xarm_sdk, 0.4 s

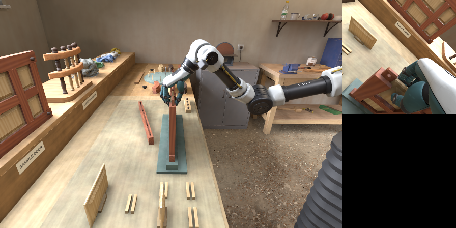R 547 -565 297, -1 -1 -100, 90 -43 0, 10, tips 15 35 124, 22 60 125, 4 60 125, -12 58 121, -27 57 109. Base. Camera 937 26 598, -49 -75 -44, -84 54 1
arm.set_servo_cartesian([547.1, -565.5, 297.3, -179.9, 0.9, 64.4])
arm.set_gripper_position(88)
arm.move_thumb(15.0, 34.7, 123.8)
arm.move_index(21.7, 59.6, 124.9)
arm.move_middle(3.6, 59.7, 124.7)
arm.move_ring(-11.5, 57.9, 120.6)
arm.move_little(-27.1, 56.6, 109.2)
base.move(0.0, 0.0, 0.0)

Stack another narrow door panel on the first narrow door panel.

arm.set_servo_cartesian([547.0, -565.5, 285.2, -179.9, 0.9, 64.5])
arm.set_gripper_position(0)
arm.move_thumb(14.4, 53.8, 116.8)
arm.move_index(20.7, 47.7, 120.4)
arm.move_middle(3.6, 54.7, 122.7)
arm.move_ring(-11.7, 54.8, 120.0)
arm.move_little(-27.2, 56.8, 109.2)
